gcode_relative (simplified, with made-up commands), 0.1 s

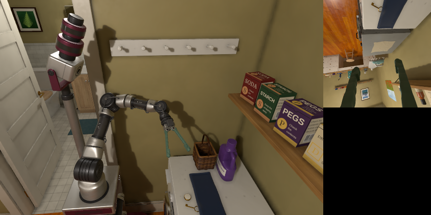R 519 -45 385, 25 -81 -53, 96 28 2, 96. Camera 371 -710 1048, 8 86 -51, 100 -9 0

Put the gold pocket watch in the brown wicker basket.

G91 G1 X2.8 Y-0.4 Z-13.8 A3.4 B-4.5 C-1.7 S96.0
